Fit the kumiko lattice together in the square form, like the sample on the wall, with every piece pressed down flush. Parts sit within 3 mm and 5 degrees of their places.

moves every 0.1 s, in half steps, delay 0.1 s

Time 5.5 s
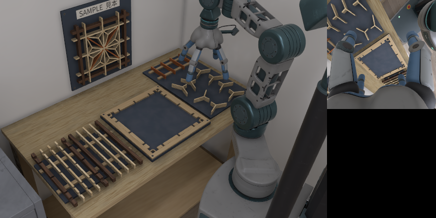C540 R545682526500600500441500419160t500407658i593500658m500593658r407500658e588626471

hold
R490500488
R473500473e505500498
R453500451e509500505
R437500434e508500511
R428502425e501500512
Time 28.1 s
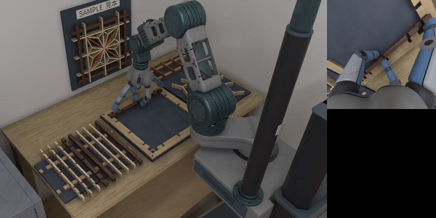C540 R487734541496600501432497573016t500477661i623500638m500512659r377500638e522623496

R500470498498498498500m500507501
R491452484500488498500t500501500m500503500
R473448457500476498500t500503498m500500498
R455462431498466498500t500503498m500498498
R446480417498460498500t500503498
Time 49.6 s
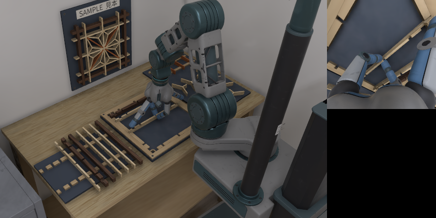C540 R506735520498600503432497573001t500490656i629500633m500511657r371500633e532614481

Rt500496500m500506500
Rt500494500
Rt500493500m500506500
Rt500497500m500504500
Rt500501501m500501500
hold
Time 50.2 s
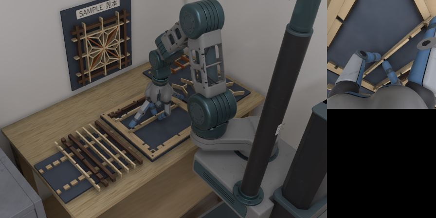C540 R506735520498600503432497573014t500484656i629500633m500517657r371500633e532614481

Rt500502501m500499501
hold
hold
hold
R500480500500498500500
R496456497500494500500
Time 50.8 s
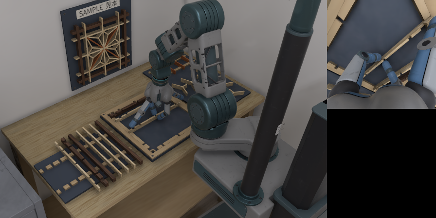C540 R506735520498600503432497573011t500486657i629500633m500516658r371500633e532614481

R481444480498482498500
R460446462496468497500
R440464447496458497500
R430484435499454496500
R425498430499452496500
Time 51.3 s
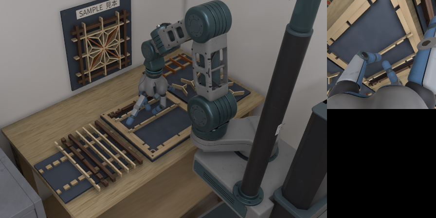C540 R498723513498600501418498557011t500486657i629500633m500516658r371500633e535612471

R423500430499452496500
R423500430496452497500
R423500428496452497500
R423500430499452496500
R425500430501452496500
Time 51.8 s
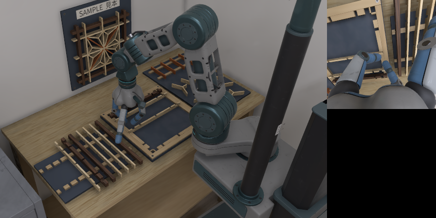C540 R478723494503600499401503516011t500486657i629500633m500516658r371500633e526614466

R425500430500452498500e454522472
R425500430500452498500
R423500428500452498500
R423500430501454496500
R425500430501454496500
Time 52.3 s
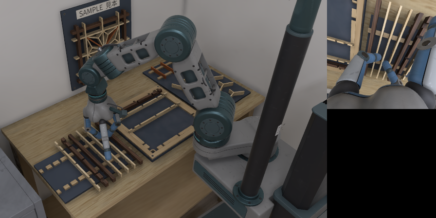C540 R458723476506600502404507472011t500486657i629500633m500516658r371500633e513620460

R427502430500454498500
R429510433502456498500
R435518442502460498500
R460530462500472500500
R484536485500486502500
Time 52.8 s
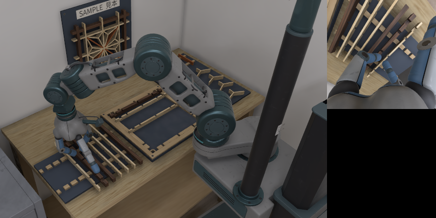C540 R439725458509599507424511436011t500486657i629500633m500516658r371500633e499630452

R498524498
R500508500
hold
R500498502500500500500
hold
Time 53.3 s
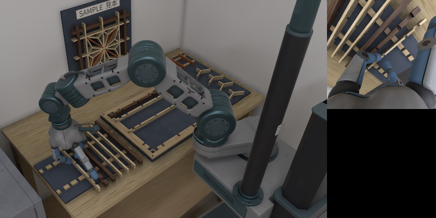C540 R437730456507599507428510432011t500486657i629500633m500516658r371500633e496633451

R500500500
R502502500
R502506500
R500510500
R498510500
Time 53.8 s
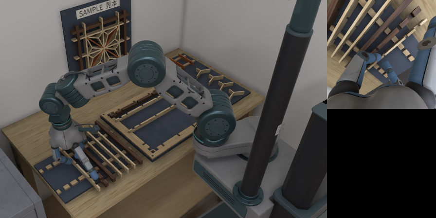C540 R437731456508599507428511432011t500486657i629500633m500516658r371500633e496633451

R498510500
R500510500
R502512500
R502512500
R500512500
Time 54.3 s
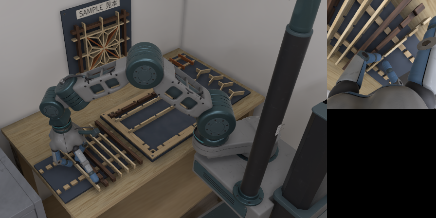C540 R437734456508599507428511431011t500486657i629500633m500516658r371500633e495635451

R500510500
R500508500
hold
hold
Rt500500501
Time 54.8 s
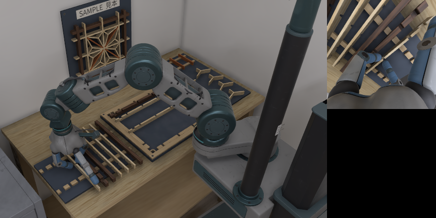C540 R437736456508599507428510432010t500487658i629500633m500516658r371500633e494635451

Rt500499501
hold
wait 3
Rt500498500
hold
hold
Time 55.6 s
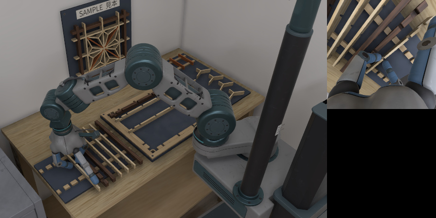C540 R437736456508599507428511432011t500486658i629500633m500516658r371500633e494635451

hold
hold
R500498500t500500501
hold
Rt500501501
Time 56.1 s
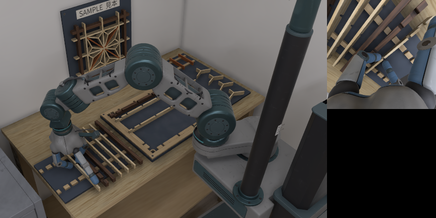C540 R437736456508599507428511432012t500486657i629500633m500516658r371500633e494635451

Rt500501500
hold
Rt500500499
hold
hold
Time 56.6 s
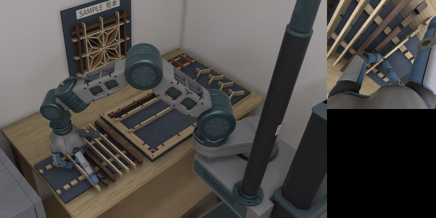C540 R437736456508599507428510432010t500487658i629500633m500516658r371500633e494635451

Rt500504500m500494500
hold
hold
Rm500496499
Rt500503499m500494498
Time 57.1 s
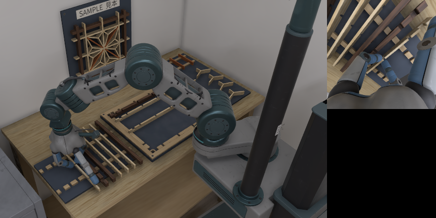C540 R437736456508599507428510432004t500489658i629500633m500512659r371500633e494635451

Rt500504499m500492497
Rt500505498m500491496
Rt500506497m500490495
hold
Rt500507496m500491495
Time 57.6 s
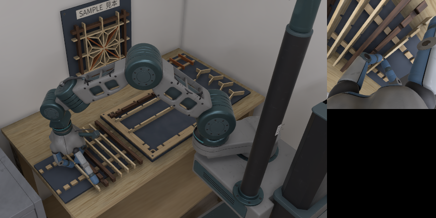C540 R437736456508599507428510432002t500490658i629500633m500510658r371500633e494635451

hold
hold
R500486500
R500470500500502500500
R504452501500510500500
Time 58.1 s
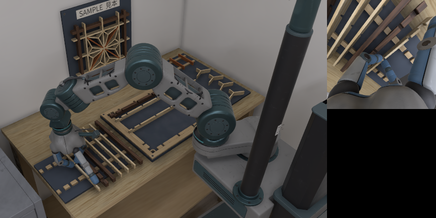C540 R437735456508599507428511432001t500491658i629500633m500511658r371500633e495635451

R513442506498518500500e527474499
R542450526498528502500
R570466543497538504500
R586484554497544504500
R590494557498546502500
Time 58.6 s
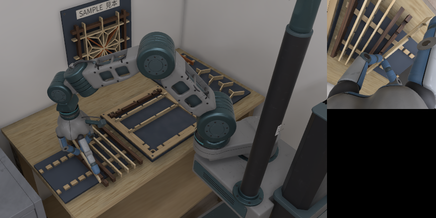C540 R445723460507600504415508447001t500491658i629500633m500511658r371500633e504626453

R590500555498546502500
R590500556498546502500
R590500556498544502500
R588498554500544502500
R588498554500544502500
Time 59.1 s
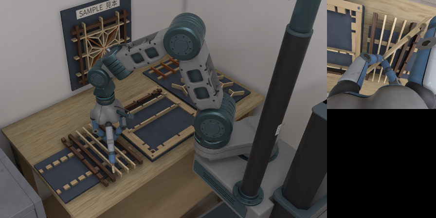C540 R468722475504600500401504487001t500491658i629500633m500511658r371500633e522615459

R590500555500544502500
R590500556500544502500e553488497
R590500556500544502500
R588500552502544502500
R588500556502546502500e535494486
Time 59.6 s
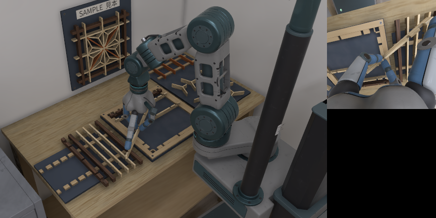C540 R492722489500600498404501527001t500491657i629500633m500511658r371500633e537611459

R588500554502546502500e522498480
R586504552502544502500e515500486
R579520548502542500500e505504505
R566536540502538500500e496506522
R539544523502524500500e491508529
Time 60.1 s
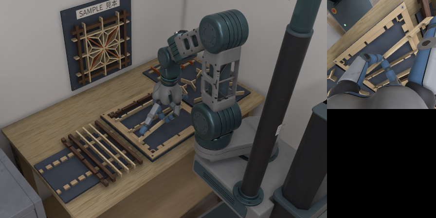C540 R514724503496600500423497564001t500491657i629500633m500511658r371500633e544610457

R515542509502512500500e489510528
R500528502
hold
hold
hold
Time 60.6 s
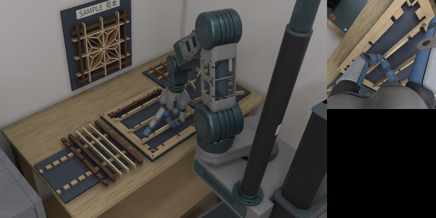C540 R519732506496600501431497573001t500491657i629500633m500511658r371500633e542612463

hold
R500502498502500498500
R503504496
R503506496
R500508500502502500500
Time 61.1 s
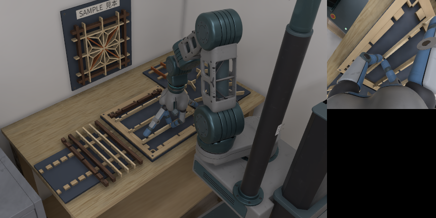C540 R519733506497600502431496573001t500491657i629500633m500511658r371500633e542612462

R500508500
R500506500500500500500
R500506500
R500506502
hold
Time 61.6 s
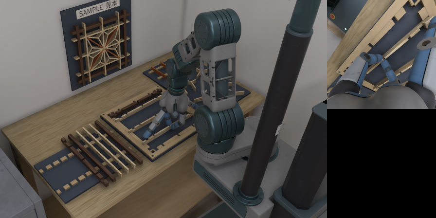C540 R520735506497600503432496573001t500491657i629500633m500511658r371500633e541613463

hold
Rt500492500m500506500
Rt500492499
Rt500492499m500506500
Rt500495500m500504500
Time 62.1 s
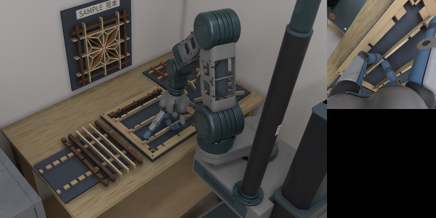C540 R520735506497600503432496573009t500486657i629500633m500514658r371500633e541613464

Rt500500501m500501500
Rm500499500
hold
Rt500502500
Rt500501500
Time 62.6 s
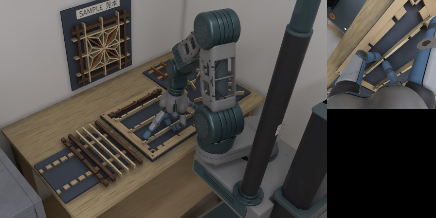C540 R520735506497600503432496573013t500484657i629500633m500516658r371500633e541613464

Rm500500499
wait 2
R500476500500498500500
R494454497500494500500
R471444483498478498500
R443450466495462495500
R419470453495452493500
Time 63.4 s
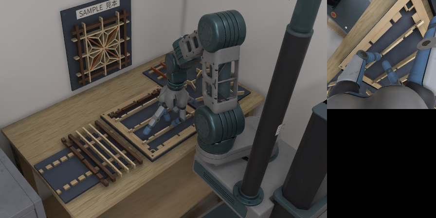C540 R517727504497600502427496568013t500484657i629500633m500516657r371500633e543611458

R408488447495448493500
R404498444495446493500
R404500446497446493500
R404500444499446494500e446520493
R404500444499448494500e443524490
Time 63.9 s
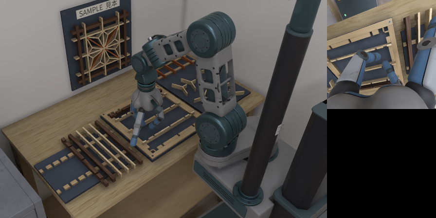C540 R494723491504600499404504527013t500484657i629500633m500516657r371500633e535613456

R407500443499448494500e439528489
R406502445499446494500
R404502444501446492500
R404500444503448494500
R404500444503448494500
